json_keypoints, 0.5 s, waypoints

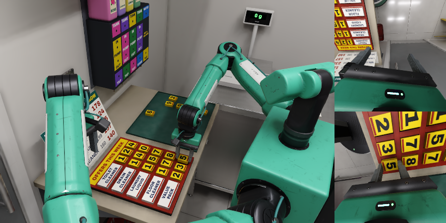R 414 -76 940, 1 0 -100, 98 21 1, 43. L 520 360 1211, 0 0 -100, 0 100 0, 110. Camera 66 701 1730, 41 -72 -56, -85 -52 5
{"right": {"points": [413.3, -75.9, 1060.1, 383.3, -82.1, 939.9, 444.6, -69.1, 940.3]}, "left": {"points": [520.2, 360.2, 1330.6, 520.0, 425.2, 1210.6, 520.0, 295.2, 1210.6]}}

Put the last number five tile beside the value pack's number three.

{"right": {"points": [412.3, -77.0, 1049.9, 387.1, -82.0, 929.7, 438.9, -71.5, 930.1]}, "left": {"points": [520.6, 358.9, 1330.8, 520.4, 424.2, 1210.9, 520.4, 294.2, 1210.6]}}
